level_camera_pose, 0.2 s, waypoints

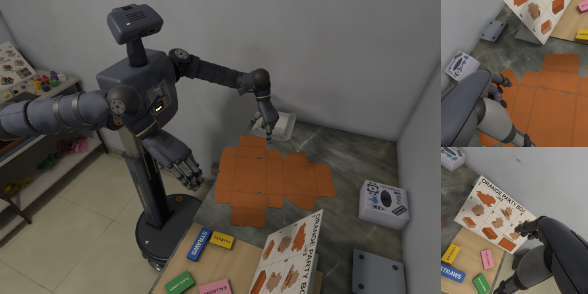R -122 503 465, 0 100 0, 90 0 -45, 96, tips 15 -12 123, 21 106 124, 4 106 125, -13 107 122, -28 104 102. L 143 702 871, -21 98 6, -55 -17 82, 72, tips 15 12 123, 15 -105 124, 6 -44 74, -10 -40 66, -22 -39 60. Base. Camera 1875, -2 67 74, 100 3 0
R470626366500600500590500455096t500500500i500500500m500500500r500500500l500500500 L536675468479598506445483582072t500500500i500500500m500500500r500500500l500500500 B500500500

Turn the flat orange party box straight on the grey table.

L533685476477597505461486591072i500500501
